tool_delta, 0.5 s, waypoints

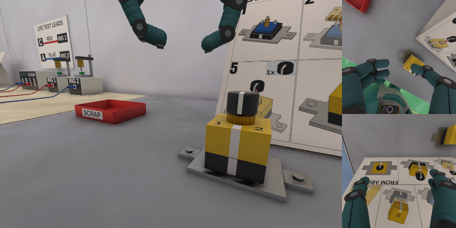R 306 -71 153, 0 100 0, -89 0 45, 126, tips 0 -75 146, 12 74 147, -12 74 147. L 13 -30 207, 0 100 0, 100 0 6, 41, tips 0 33 134, 12 -26 130, -12 -26 130. Base. Camera 105, 0 24 97, 100 0 0

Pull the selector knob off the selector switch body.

R500500500 L501500500500500500498t500496495i500499500m500499500 B492517458
